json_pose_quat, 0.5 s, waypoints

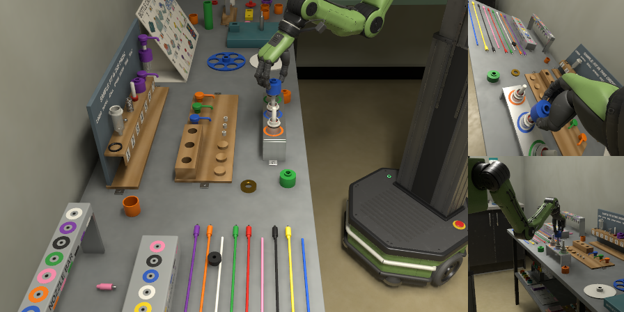R 632 -148 191, 0 -1 -100, 100 3 0, 37, tips 15 21 124, 23 72 126, 6 73 125, -10 43 56. Base. Camera 1364 784 857, -42 -66 -62, -83 55 -3
{"arm": {"position": [0.632, -0.148, 0.191], "rotation": [0.003, 0.697, 0.717, -0.002], "gripper": 0.037, "thumb": [0.015, 0.021, 0.124], "index": [0.023, 0.072, 0.126], "middle": [0.006, 0.073, 0.125], "ring": [-0.010, 0.043, 0.056]}, "base": [0.000, 0.000, 0.000]}

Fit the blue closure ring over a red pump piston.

{"arm": {"position": [0.632, -0.148, 0.149], "rotation": [0.004, 0.695, 0.719, -0.005], "gripper": 0.022, "thumb": [0.017, 0.037, 0.121], "index": [0.022, 0.064, 0.124], "middle": [0.006, 0.064, 0.123], "ring": [-0.010, 0.042, 0.057]}, "base": [0.000, 0.000, -0.001]}
